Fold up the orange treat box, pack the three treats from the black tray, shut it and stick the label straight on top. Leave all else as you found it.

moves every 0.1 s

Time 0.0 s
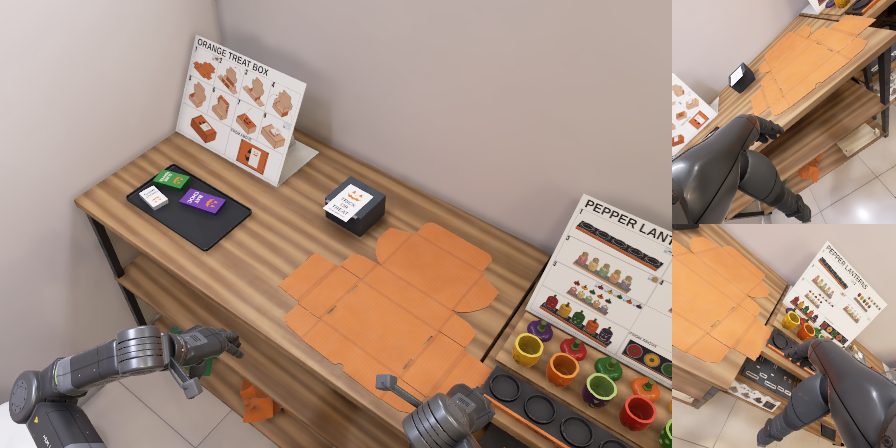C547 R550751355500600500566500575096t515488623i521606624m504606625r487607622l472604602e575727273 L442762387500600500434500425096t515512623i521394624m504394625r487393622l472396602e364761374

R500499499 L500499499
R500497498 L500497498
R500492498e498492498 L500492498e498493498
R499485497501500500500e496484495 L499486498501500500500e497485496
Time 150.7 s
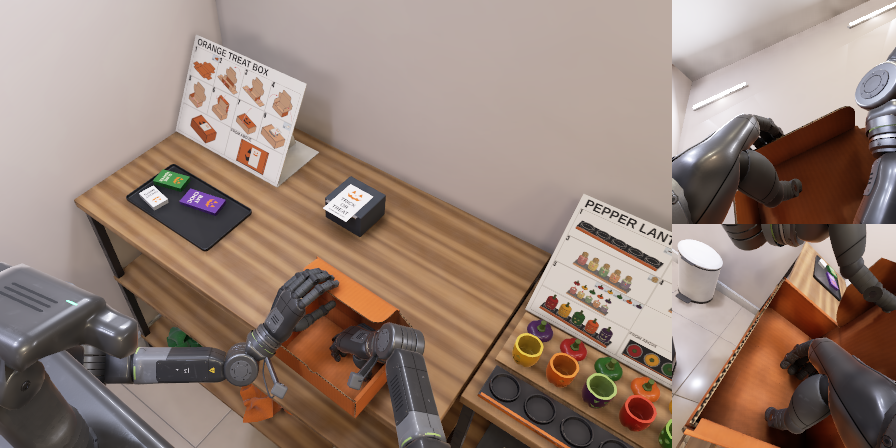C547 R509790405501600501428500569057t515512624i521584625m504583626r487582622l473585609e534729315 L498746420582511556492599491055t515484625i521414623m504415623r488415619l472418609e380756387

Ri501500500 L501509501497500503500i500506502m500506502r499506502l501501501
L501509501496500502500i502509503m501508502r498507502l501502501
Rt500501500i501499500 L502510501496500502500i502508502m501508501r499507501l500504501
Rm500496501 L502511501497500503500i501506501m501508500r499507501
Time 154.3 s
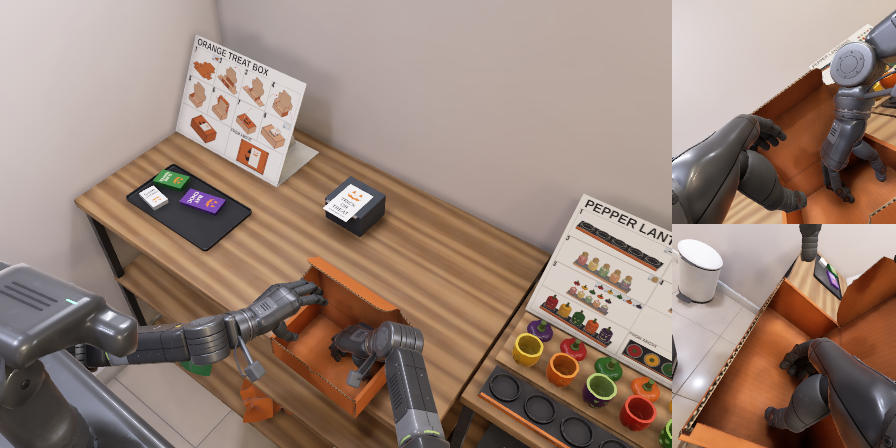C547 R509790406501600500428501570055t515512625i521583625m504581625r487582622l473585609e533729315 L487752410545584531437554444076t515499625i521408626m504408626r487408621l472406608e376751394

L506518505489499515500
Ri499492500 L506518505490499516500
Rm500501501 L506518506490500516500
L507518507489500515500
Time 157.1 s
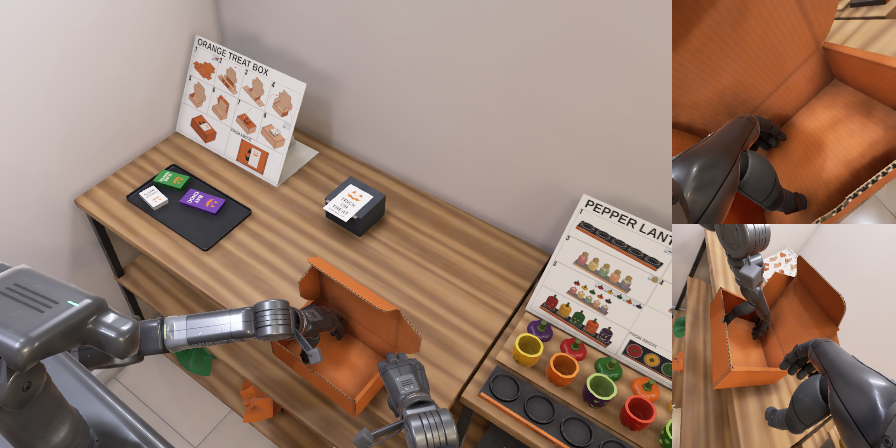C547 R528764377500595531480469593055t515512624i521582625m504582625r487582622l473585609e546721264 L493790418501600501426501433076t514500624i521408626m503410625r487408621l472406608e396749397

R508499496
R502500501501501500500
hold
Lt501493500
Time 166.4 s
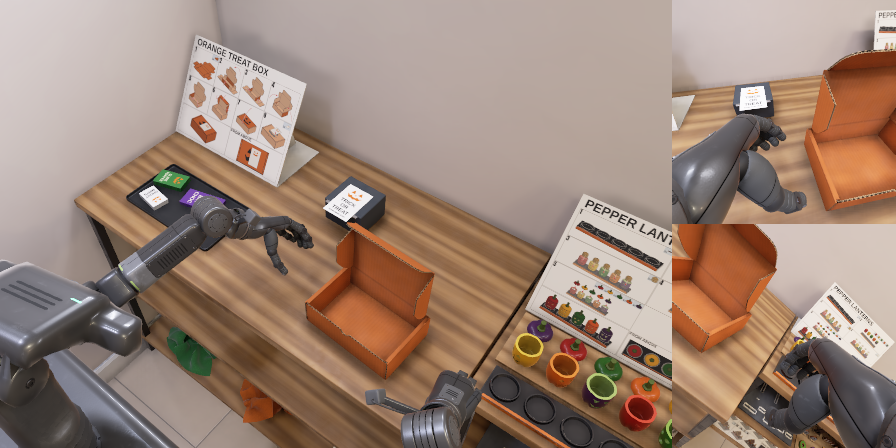C547 R549756366509598515549482585055t515512624i521582625m504582626r487582622l473585609e539732261 L478761458548581467444500417076t515499624i521407625m504408626r487408621l472406608e380740407

R498499500
hold
R499499500
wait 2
R500499498 B500501500
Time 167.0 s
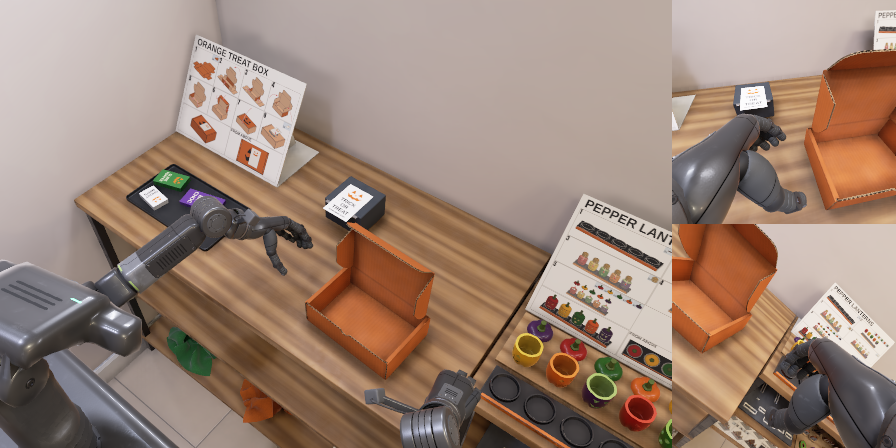C547 R549756366509598515549482585055t515512624i521582625m504582626r487582622l473585609e539732262 L478761458548581467444500417076t515499624i521407625m504408626r487408621l472406608e380741407

R501499497 B501502500
R502499496 B501504500
R502499496 B501505500
R502499495 B502506500
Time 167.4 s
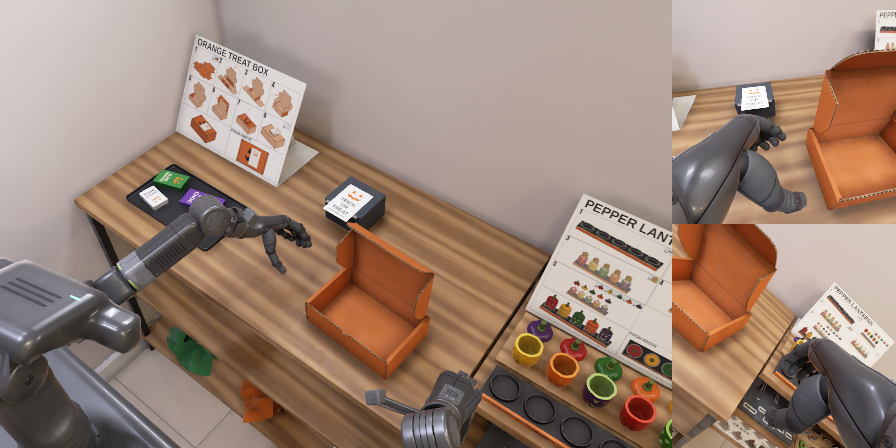C547 R549756366509598516549482585055t515512624i521582625m504582626r487582622l473585609e538731261 L477761459548581467444500417076t515499624i521407625m504408626r487408621l472406608e379741408

R503499493 L499499499 B502507500
R505499492 B503509500
R505499492 B503510500
R506499491 B503510500
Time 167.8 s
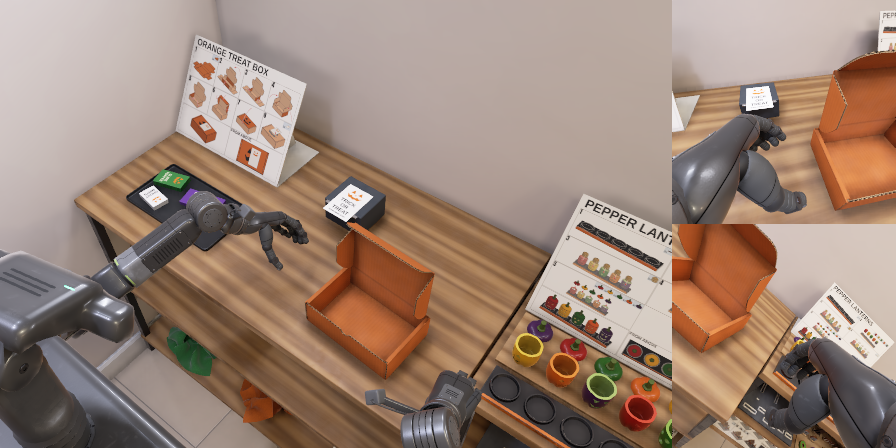C547 R549756366509598516549482585055t515512624i521582625m504582626r487582622l473585609e537729261 L475761462548581467444500417076t515499624i521407625m504408626r487408621l472406608e377741411

R506499490 B503511500
R507499488 B504513500
R507499488 B504514500
R507499488 B504514500
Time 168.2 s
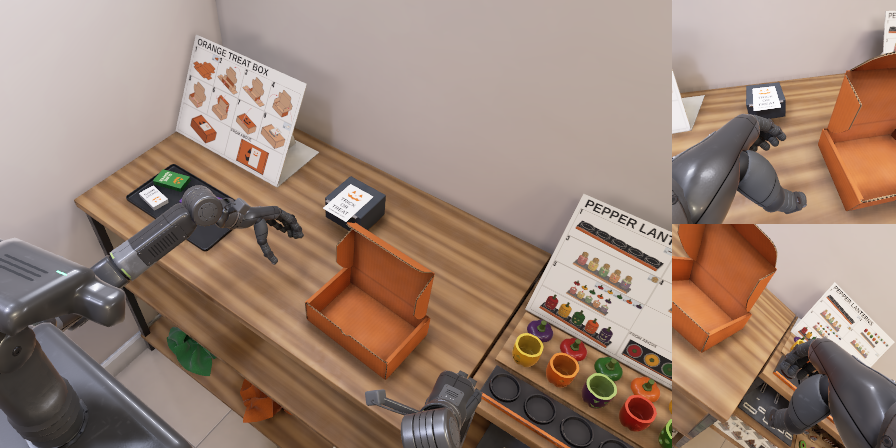C547 R549756366508598516549482585055t515512624i521582625m504582626r487582622l473585609e534725260 L472761467548581467444500417076t515499624i521407625m504408626r487408621l472406608e374741416

R508498488 B504514500
R509499487 B504515500
R510499486 B505516501
R509499486 B505516501
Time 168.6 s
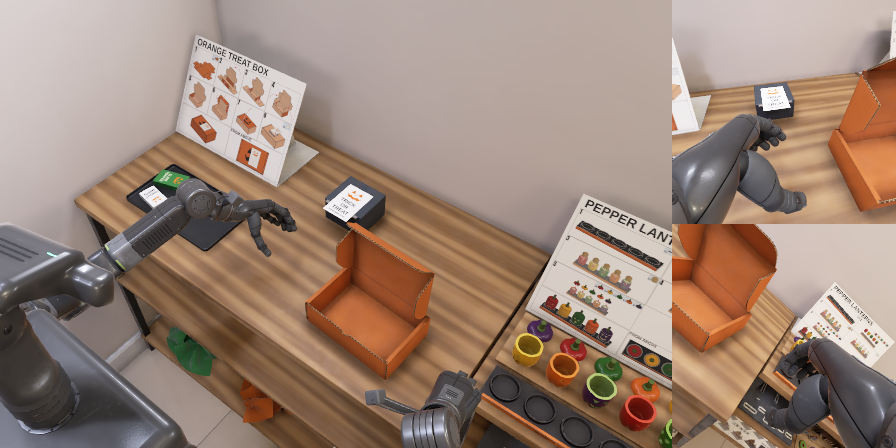C547 R549756366509598516549482585055t515512624i521582625m504582626r487582622l473585609e530719259 L467761472548581467444500417076t515499624i521407625m504408626r487408621l472406608e370741421

R509499486 B505516500
R509499486 B505516500
R509499486 B505516500
R509499486 B504516500
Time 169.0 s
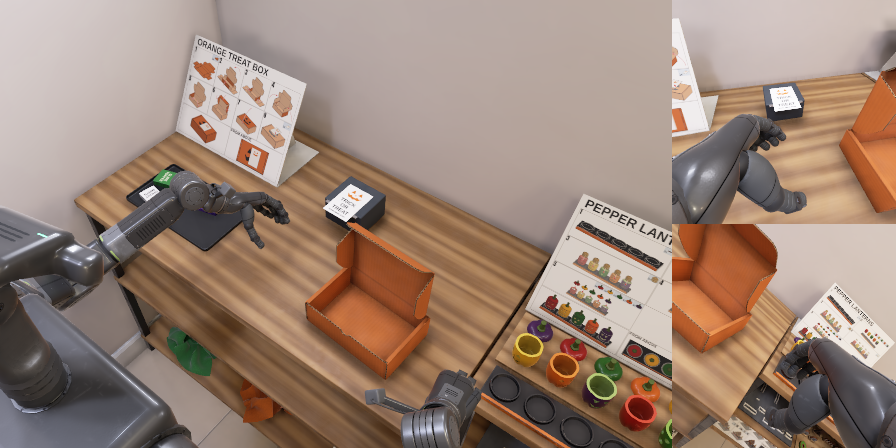C547 R549756366509598516549482585055t515512624i521582625m504582626r487582622l473585609e526712259 L463761478548581467444500417076t515499624i521407625m504408626r487408621l472406608e365741427

R509499486 B504516500
R508499487 B504515500
R508499487 B505515500
R509499487 B505515500
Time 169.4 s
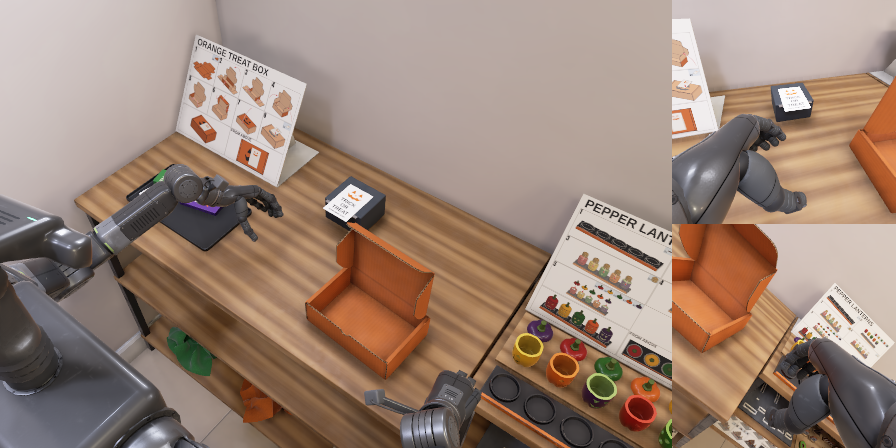C547 R548756366509598516549482585055t515512624i521582625m504582626r487582622l473585609e522703260 L459761484548581467444500417076t515499624i521407625m504408626r487408621l472406608e361741433

R508499489 B504514500
R507499490 B503513500
R506499489 B503512500
R506499489 B503511500
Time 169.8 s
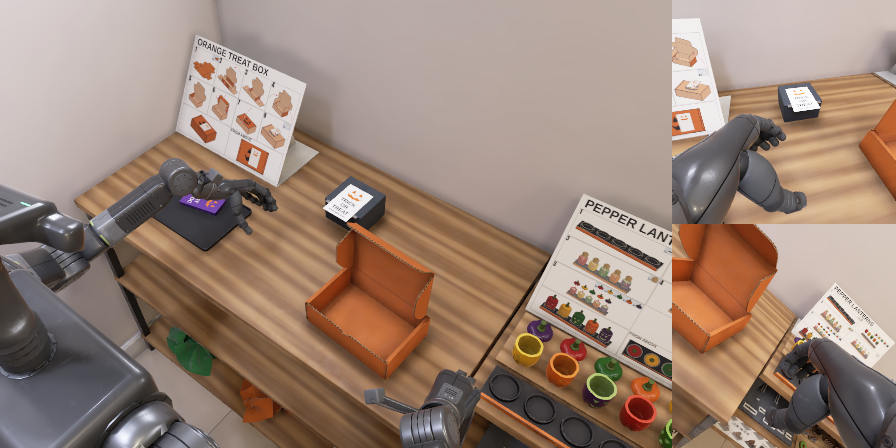C547 R548756366509598516549482585055t515512624i521582625m504582626r487582622l473585609e520691263 L455761489548581467444500417076t515499624i521407625m504408626r487408621l472406608e357741438

R506499491 B503510500
R505499493 B503509500
R504499493 B503508500
R504499494 B502507500
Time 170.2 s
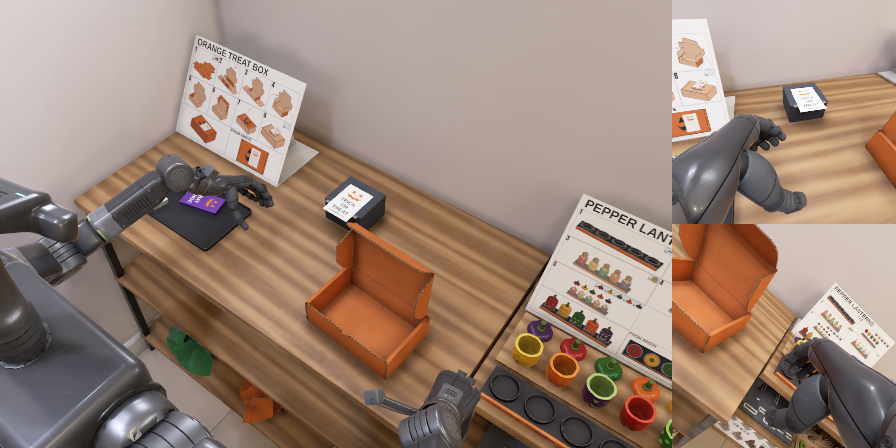C547 R548756367509598516549482585055t515512624i521582625m504582626r487582622l473585609e519679269 L453761492548581467444500417076t515499624i521407625m504408626r487408621l472406608e355741441

R503499495 B502505500
R502499496 B501504500
R501499497 B501503500
R500499498
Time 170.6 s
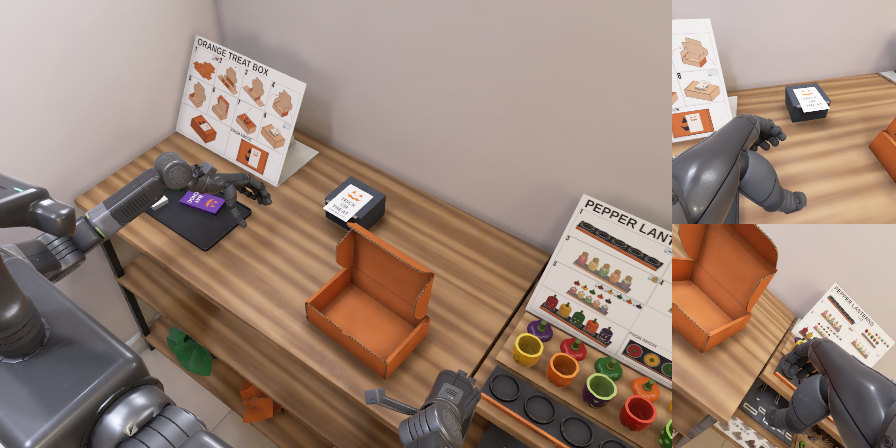C547 R549756367509598516549482585055t515512624i521582625m504582626r487582622l473585609e517676271 L452761494548581467444500417076t515499624i521407625m504408626r487408621l472406608e354741443

hold
hold
hold
R499498500
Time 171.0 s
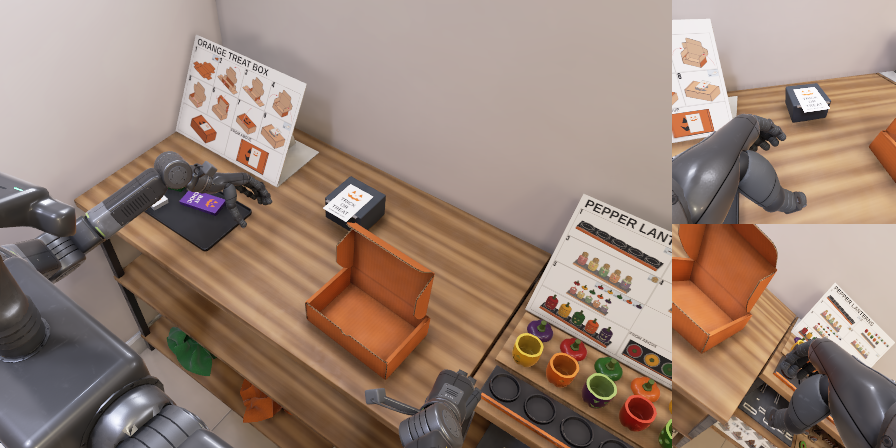C547 R549756366509598516549482585055t515512624i521582625m504582626r487582622l473585609e517675271 L452761494548581467444500417076t515499624i521407625m504408626r487408621l472406608e354741443

L499498500
Re500496502 Le500505502
Re499495503 Le500509504
R499498500e498494504 Le500511505
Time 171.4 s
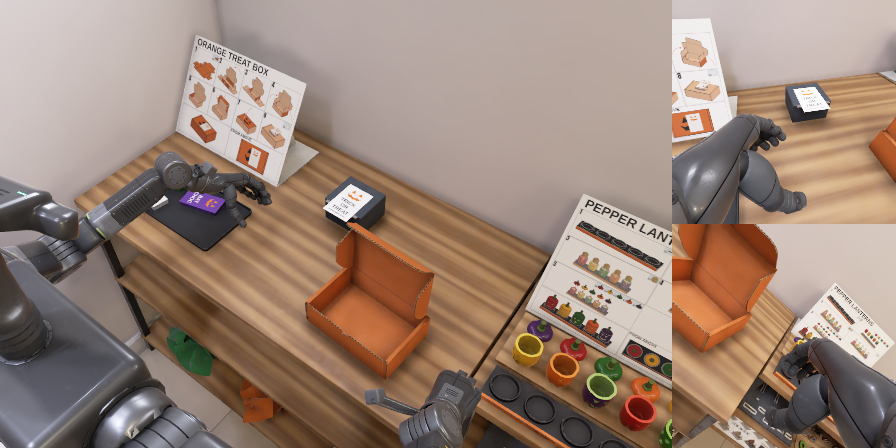C547 R549756366509598515549482585055t515512624i521582625m504582626r487582622l473585609e517674271 L452761494548581467444500417076t515499624i521407625m504408626r487408621l472406608e354743443

Re498493504 Le500511506
Re497493505 Le500513507
Re495493506 L499498500e501515508
Re494492506 Le501515508
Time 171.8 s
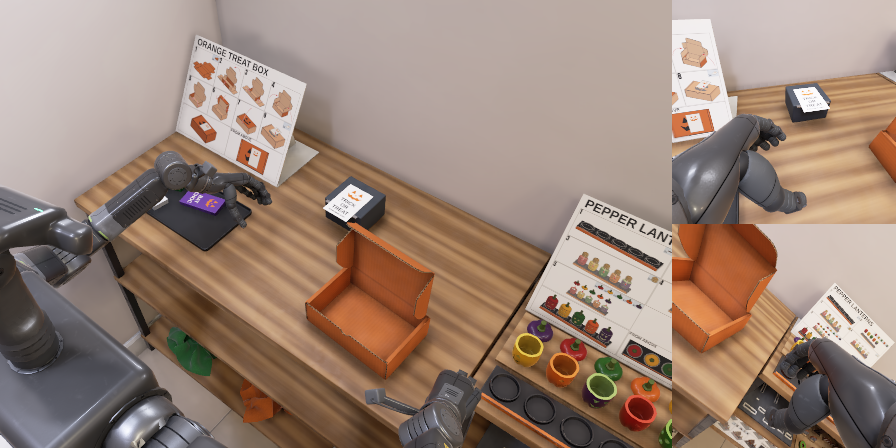C547 R549755366509598516549482585055t515512624i521582625m504582626r487582622l473585609e516672273 L452761494548581468444500417076t515499624i521407625m504408626r487408621l472406608e354748446

Re493492507 Le502515508
Re492493508 Le502515508
Re492493508 Le502515508
Re492493508 L499500500e502513508
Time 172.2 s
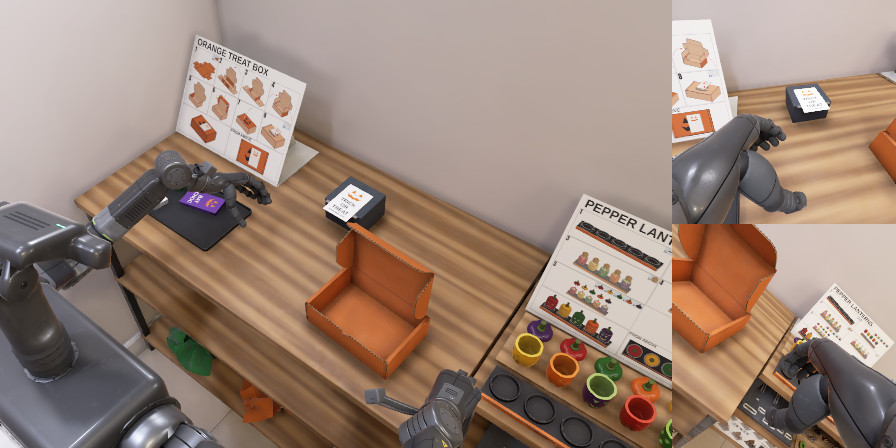C547 R549755366509598516549482585055t515512624i521582625m504582626r487582622l473585609e513669276 L452761494548581468444500417076t515499624i521407625m504408626r487408621l472406608e355755450

R499499500e492494508 Le502511507
R499500500e493495507 Le502509506
Re495497506 Le502507504
L500500500
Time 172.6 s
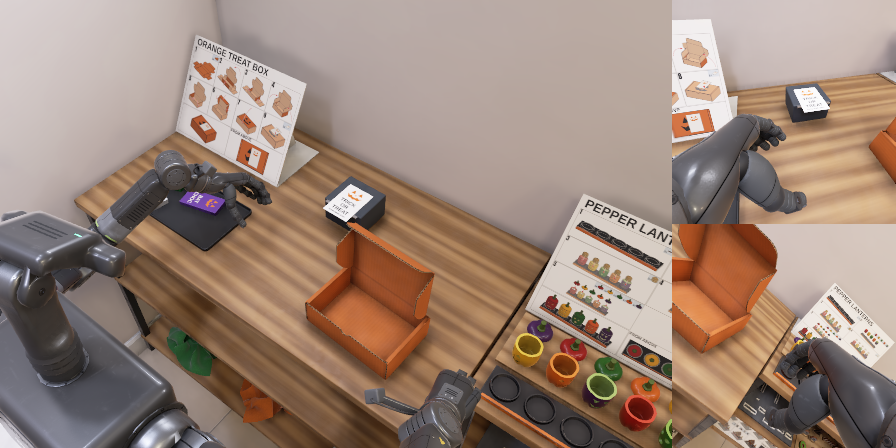C547 R549756366509598516549482585055t515512624i521582625m504582626r487582622l473585609e510667279 L452761494548581467444500417076t515499624i521407625m504408626r487408621l472406608e355759452

L500500500
hold
hold
hold
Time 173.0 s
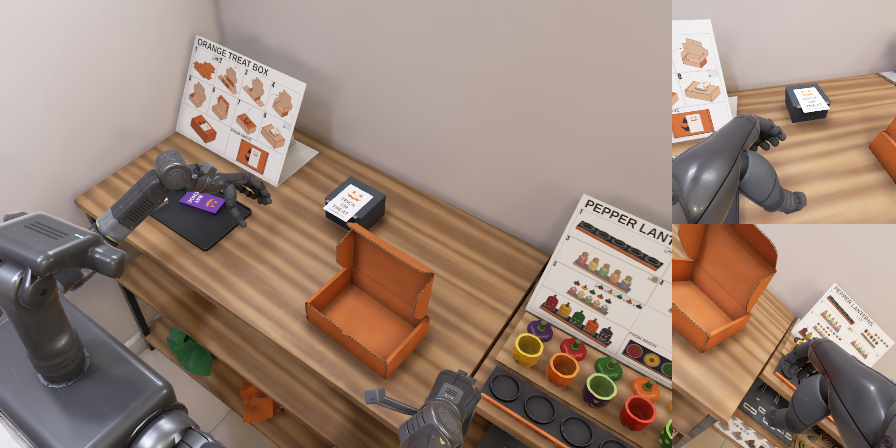C547 R549756366509598516549482585055t515512624i521582625m504582626r487582622l473585609e510667279 L452761494548581468444500417076t515499624i521407625m504408626r487408621l472406608e356759452

L496501503t500498500r500501500l500501500
L484504515503498504500r500503500l500503501
L470506527505496508500t500491501i500504501m500502500
L463508533506495509500t500498500i500502500
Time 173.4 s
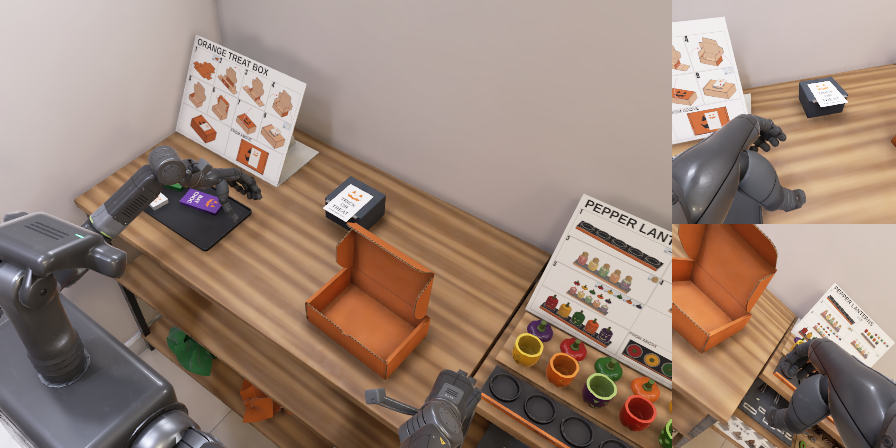C547 R549756366509598516549482585055t515512624i521582625m504582626r487582622l473585609e510667279 L443763502543586473447500415070t515494625i521409626m504409626r487410621l472409608e352757453

L461509534507495509500t500496500m500501500
L462511534507495510500t500489500i500505500m500503500
L463512534507495510500t500501500i500499500m500500499
L464513534507495510500t500504500i500501500m500501500
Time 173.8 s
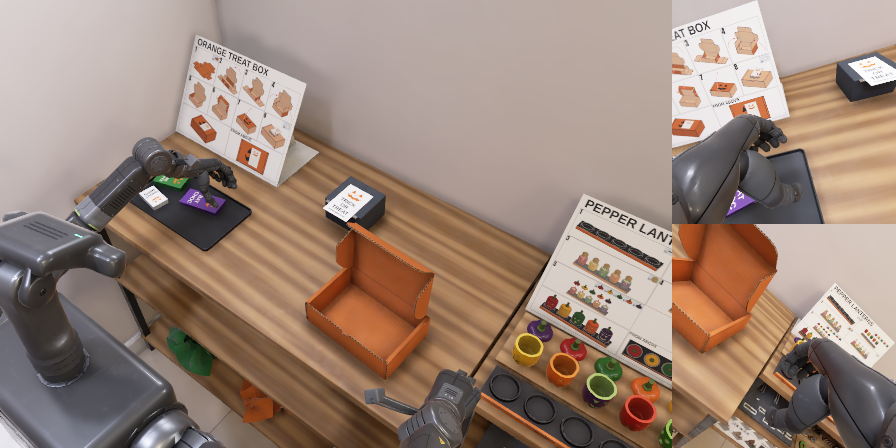C547 R548756366509598516549482585055t515512624i521582625m504582626r487582622l473585609e510667279 L427768517532594485453502412064t515490625i520411626m504411625r487411621l472409609e345753454

L465515532507495509500
L464516532507495509500
L466515530507495509500
L479508519504496506500
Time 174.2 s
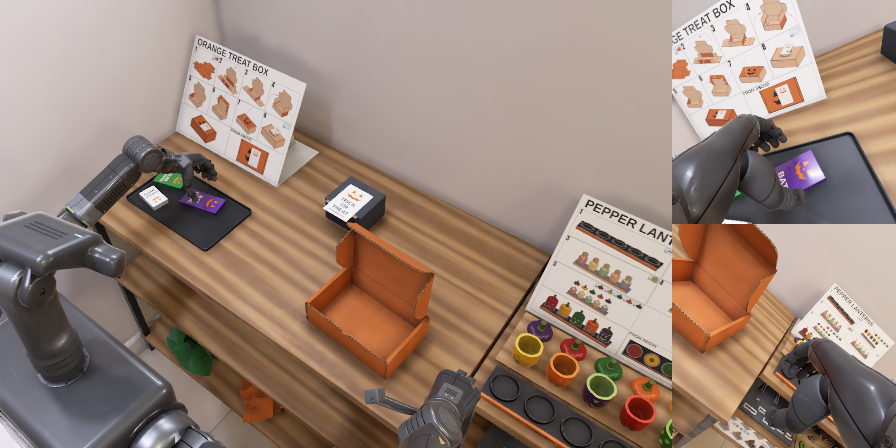C547 R548756367509598516549482585055t515512624i521582625m504582626r487582622l473585609e510667279 L412775530520598496459505409068t515494624i521412626m504411625r487411621l472409609e341750455

L493503507
hold
hold
L500499499
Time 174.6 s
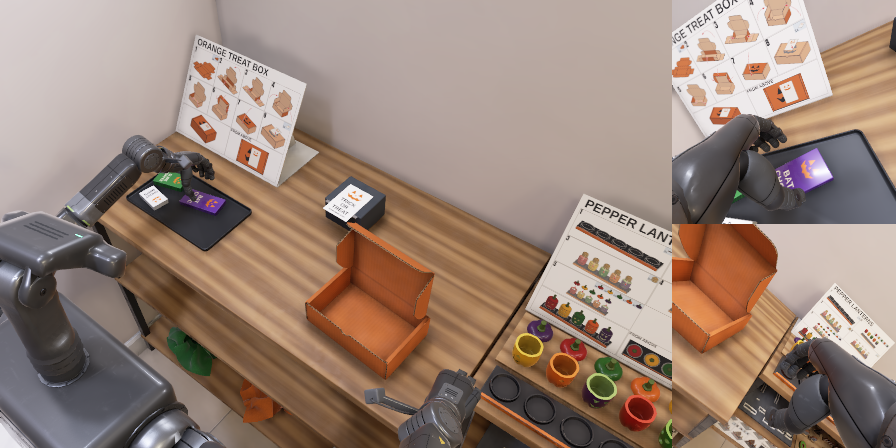C547 R548756367509598516549482585055t515512624i521582625m504582626r487582622l473585609e510667279 L412776531519598496460505408068t515494624i521412626m504411625r487411621l472409609e341750455

hold
L500504500
L500514500
L500522499500501500500
L500525499
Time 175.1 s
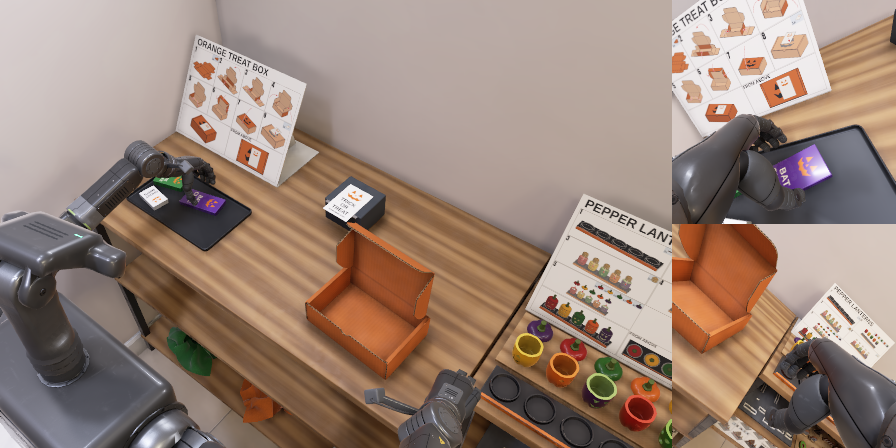C547 R548756367509598516549482585055t515512624i521582625m504582626r487582622l473585609e510667279 L412781531519598496460504409068t515494624i521412626m504411625r487411621l472409609e341752454

L499521500
L499514500
L499509500
L500509500
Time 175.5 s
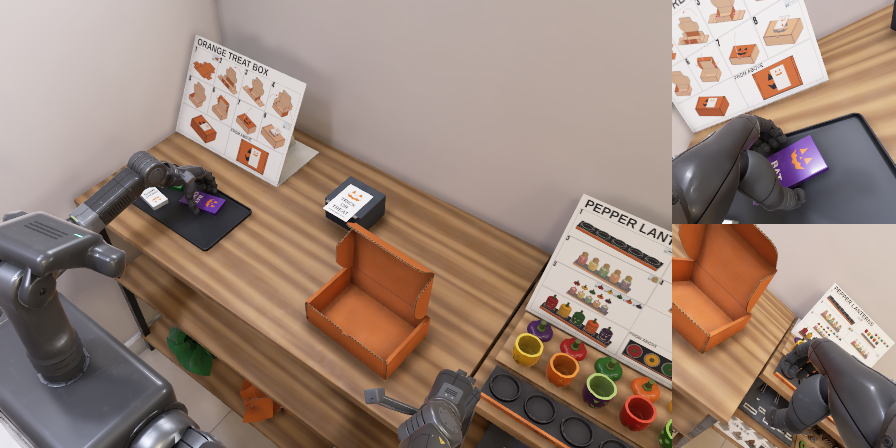C547 R548756367509598516549482585055t515512624i521582625m504582626r487582622l473585609e510667279 L411788531519598496459504409068t515494624i521412626m504411626r487411621l472409609e341754452

L500507500
L500503499
hold
hold
Lt500497500i500502500m500503500r500503500l500505501
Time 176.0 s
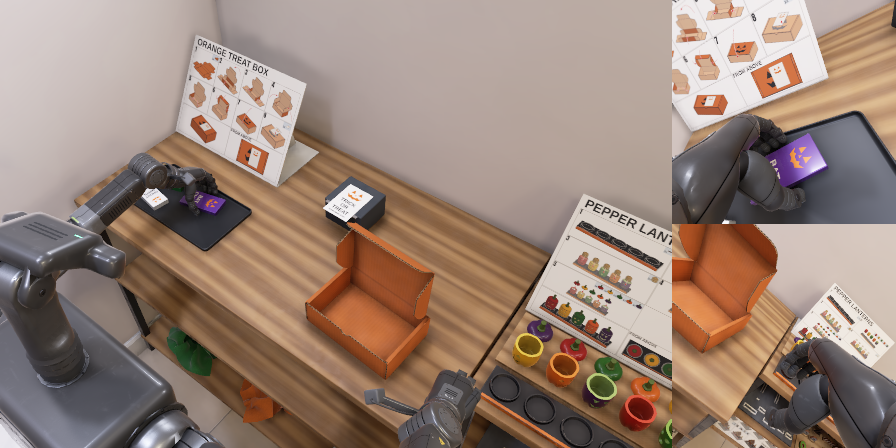C547 R548756366509598516549482585055t515512624i521582625m504582626r487582622l473585609e510667279 L411789531519598496459504409068t515494624i521412626m504411626r487411621l472409609e342755452

Lt500495500i500504500m500505500r500505500l500507501
Lm500505500r500505500
Lt500495500i501504500m500505500r500505500l500504500
Lt500495500i501504500m500505500r500505500l500504500
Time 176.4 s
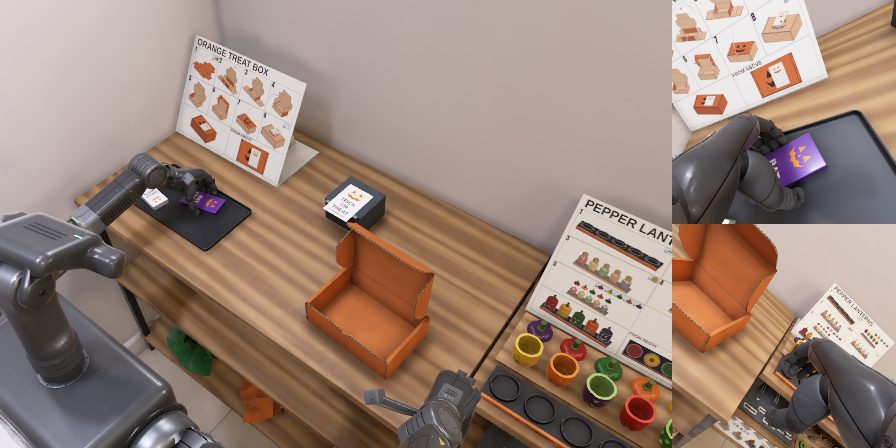C547 R548756366509598516549482585055t515512624i521582625m504582626r487582622l473585609e510667279 L411789531519598496459504409062t515493624i521416626m504416626r487416621l472417610e342755452

Lt500495500i500504500m500505500r500505500
Lt500495500i500505500m500505500r500505500l500504500
Lt500494500i500505500m500505500r500505500l500504500
Li500505500m500506500r500505500
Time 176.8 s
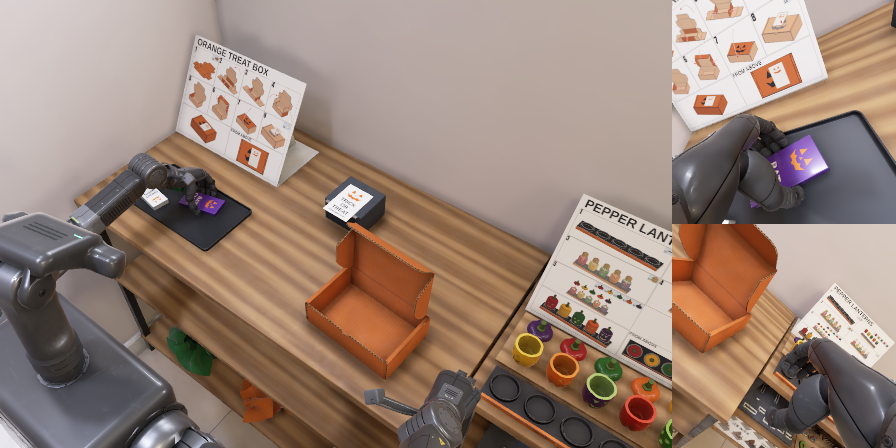C547 R548756366509598516549482585055t515512624i521582625m504582626r487582622l473585609e510667279 L411789531519598496459504409055t515491624i521421626m504422626r487422622l473422610e342755452

Lt500499500i500506500m500506500r500505500l500504500
Lt500496500i500502499m500501499r500501500
Lt500488499i500503499m500501499r500501500l500503500
Lt501480499i500506499m500502499r500501500
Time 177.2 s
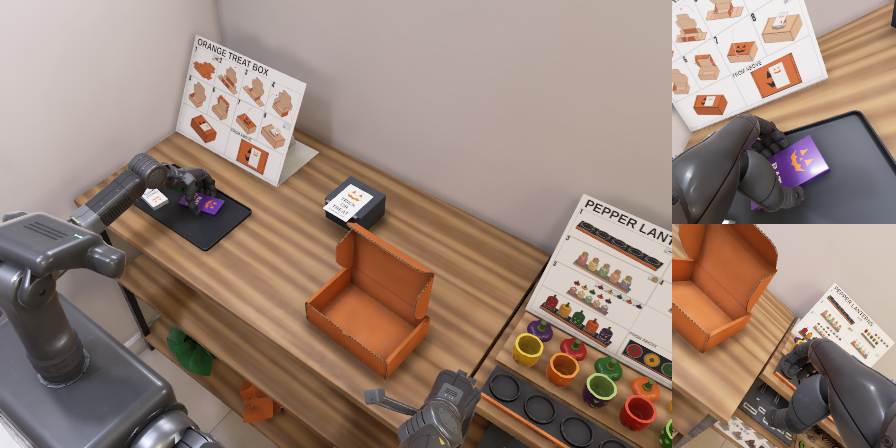C547 R548756366509598516549482585055t515512624i521582625m504582626r487582622l473585609e510667279 L411789531519598496459504409053t515491624i521423625m504423625r487424622l473426610e342755452

Lt501479498i500508499m500504499
Lt501479498i500509499m500505499r500503499l500501500
R500500501 Li499510499m500506499
Lt500480498l500501500
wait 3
L500502500
L500498500
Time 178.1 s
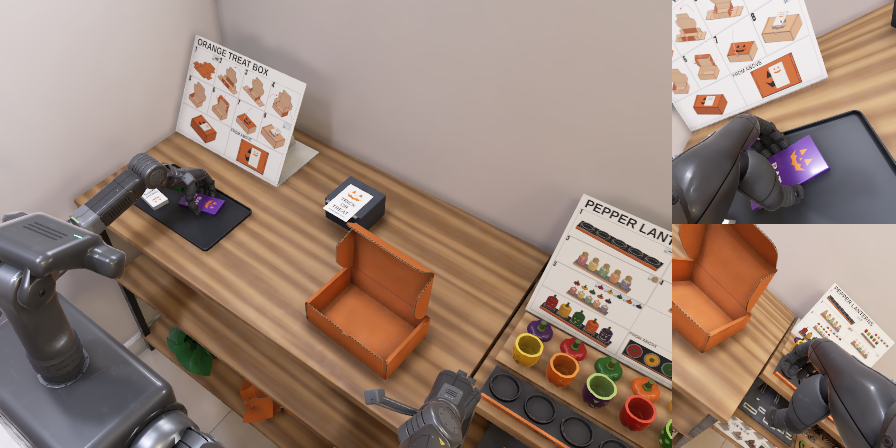C547 R548756366509598516549482585055t515512624i521582625m504582626r487582622l473585609e510667279 L411789531519598496459504409051t515490624i521424626m504424625r487425621l473427610e342755452

L500491500
L500473501
L500460500
L500469499
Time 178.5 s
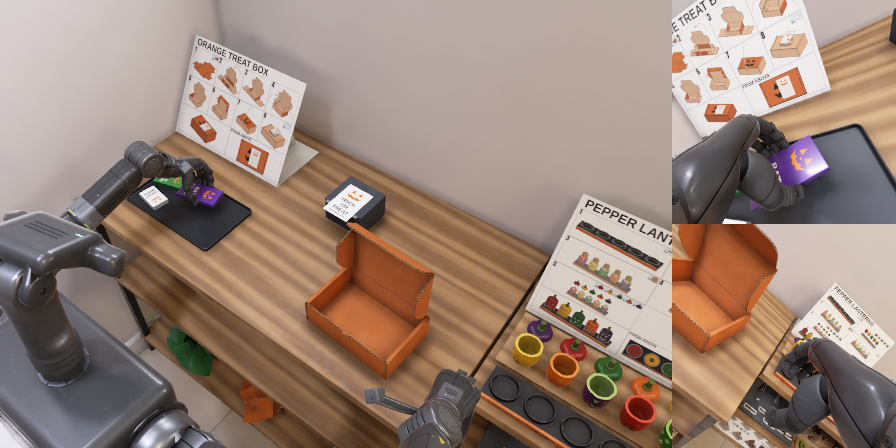C547 R548756367509598515549482585055t515512624i521582625m504582626r487582622l473585609e510667279 L412778531519598497459505409051t516490624i521424626m504424625r487424621l473427610e341752454

L500487499
hold
hold
hold
Lt499480497i500510498r501502500
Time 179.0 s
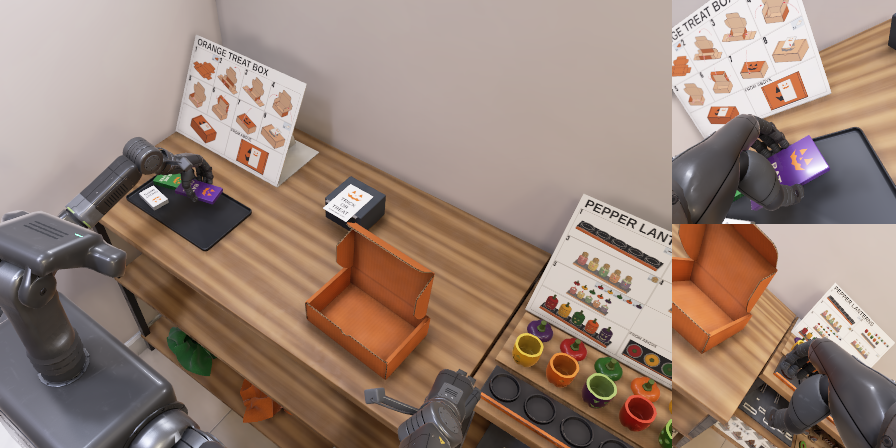C547 R548756367509598515549482585055t515512624i521582625m504582626r487582622l473585609e510667279 L411777531519598496459504409051t516490624i521424626m504424625r487424621l473427610e341751454

L500498501
hold
hold
hold
L516495479500502500500
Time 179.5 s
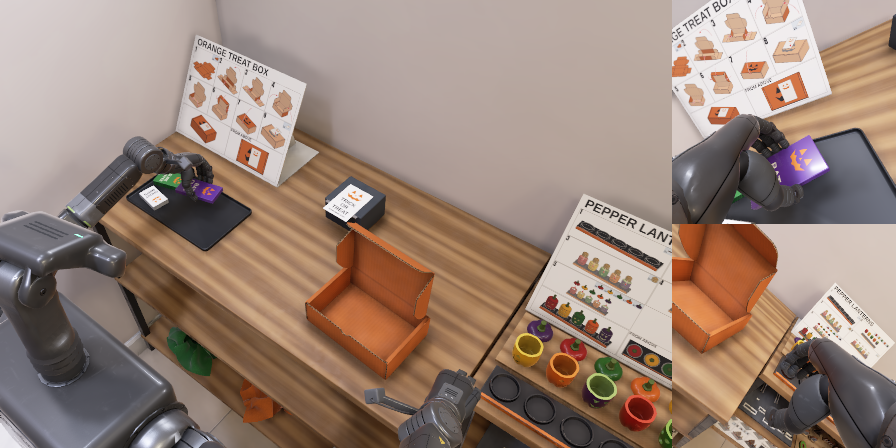C547 R548756367509598515549482585055t515512624i521582625m504582626r487582622l473585609e510667279 L412777531519598496459505409051t515490624i521424625m504424625r488424622l473427610e341751455

L533490458500504500500
L541488448500505501500
L540488448499505501500e511507501
L539489450499505500500e515506502
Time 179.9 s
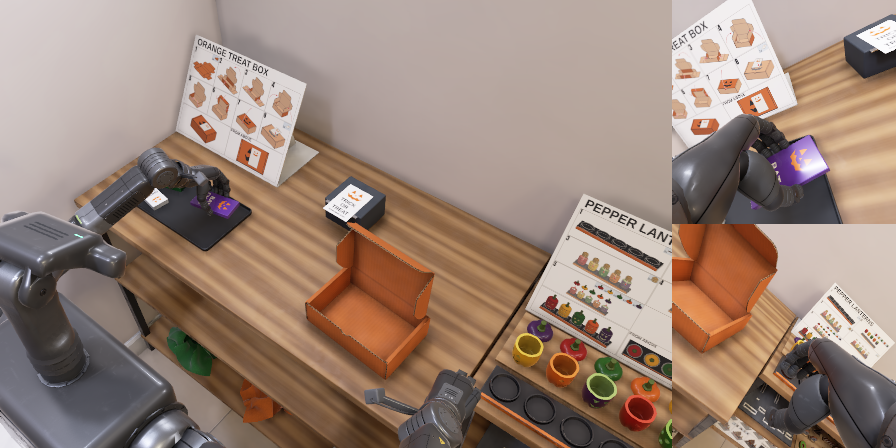C547 R549756366509598515549482585055t515512624i521582625m504582626r487582622l473585609e510667279 L427773512518598495454504412051t515490624i521424625m504424625r488424622l473427610e344754454

L539489451499505500500
L540488450499505500500
L540489450498505501500
L539489451498505501500
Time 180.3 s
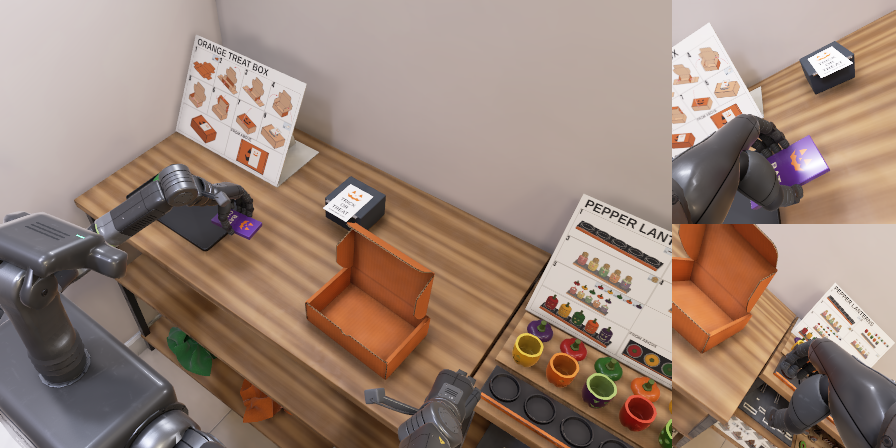C547 R548756367509598516549482585055t515512624i521582625m504582626r487582622l473585609e510667279 L444768491517598492447503415051t515490624i521424625m504424625r488424622l473427610e355757454

L539488451499505500500
L538489451499505500500
L539489450499505500500
L539488451499505500500
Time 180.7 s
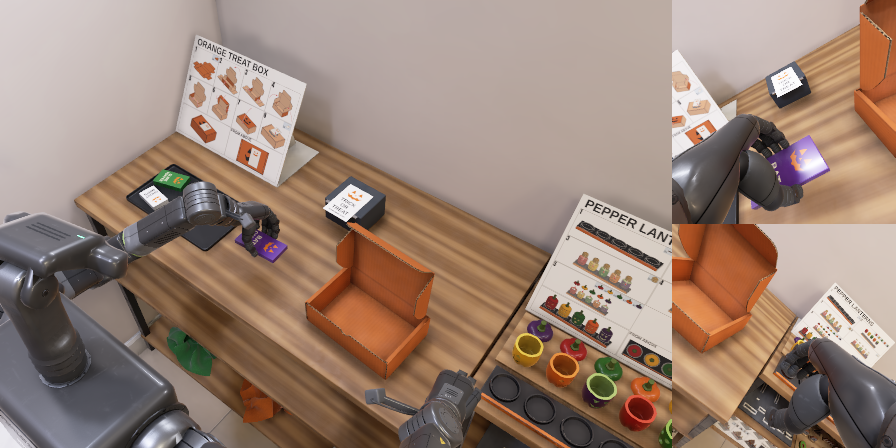C547 R549756366509598515549482585055t515512624i521582625m504582626r487582622l473585609e510667279 L461764469516598490442502419051t515490624i521424625m504424625r488424622l473427610e372759453

L540489451499505500500
L542492452499505501500
L543494455499505501500e543487493
L545496456499504500500e538474502
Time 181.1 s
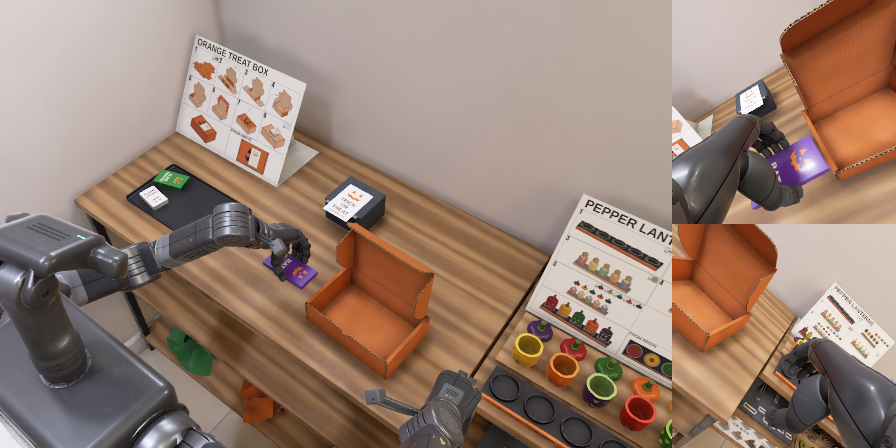C547 R549756366509598515549482585055t515512624i521582625m504582626r487582622l473585609e510667279 L480761449514598488436500423051t515490624i521424625m504424625r488424622l473427610e392756449

L546498459499503500500e537466504
L550501464500502500500e542472492
L554501469500501499500e546482478
L558503472e546477476
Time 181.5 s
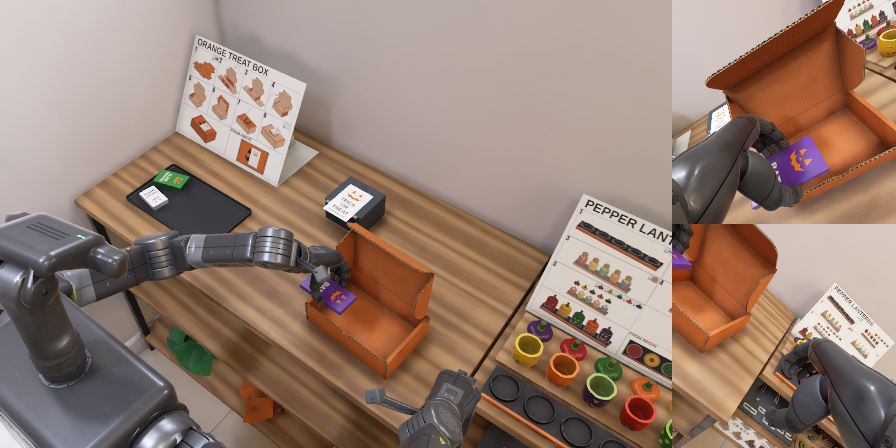C547 R549756367509598515549482585055t515512624i521582625m504582626r487582622l473585609e510667279 L502761433513598487433499426051t515490624i521424625m504424625r488424622l473427610e410745445

L555506479e540466482
L539516493t501480498i500510499r500503499e525471491
L520527505e509485499
L508534508e501494502
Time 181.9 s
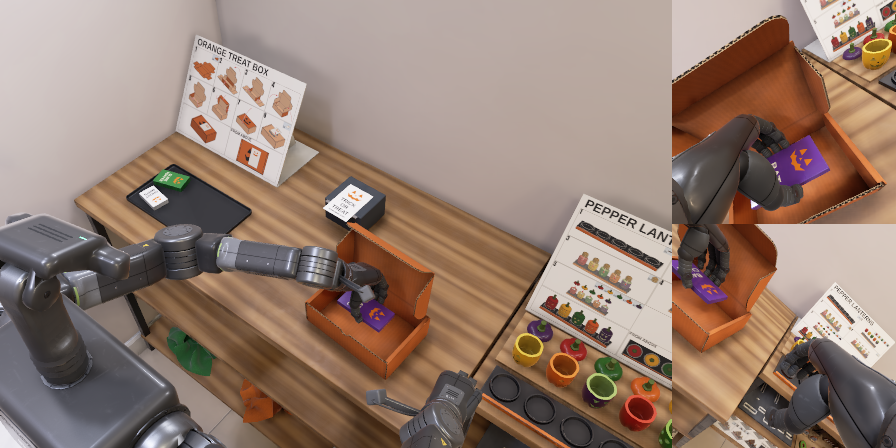C547 R549756366508598516549482585055t515512624i521582625m504582626r487582622l473585609e510667279 L520768428513598487433499426051t515490624i521424626m504424625r488424621l473427610e421734441

L503535506e500496502
L501536503e500497501
L500534502e501502499
L499524501
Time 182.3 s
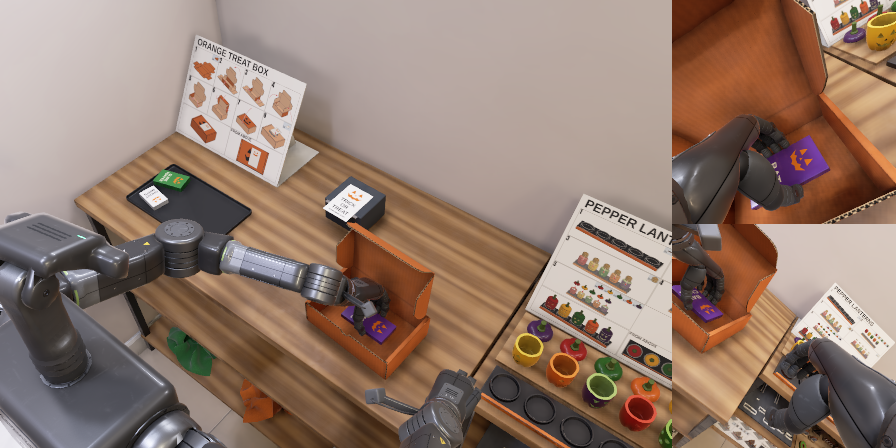C547 R549756367509598516549482585055t515512624i521582625m504582626r487582622l473585609e510667279 L521784430514598487433500426051t515490624i521424626m504424625r488424621l473427610e421733441

L498513500
L498507500
L498506500
L499503500
